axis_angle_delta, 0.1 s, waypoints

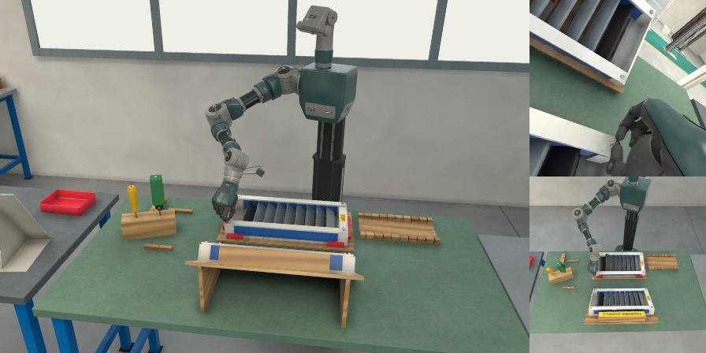R 651 -91 73, 0 0 -100, 99 13 0, 0, tips 18 36 106, 19 58 107, 7 45 64, -10 43 57, -22 41 52. Base. Camera 1824 705 926, -79 -44 -43, -49 87 0

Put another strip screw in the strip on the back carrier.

position: 0.0 0.0 0.0; rotation: -0.19 0.90 -0.39 0.4; thumb: 0.0 0.3 -0.1; index: 0.0 -0.3 -0.1; middle: 0.0 0.0 0.1; ring: 0.0 -0.1 0.0; little: 0.0 0.0 0.0
base: 0.0 0.0 0.0
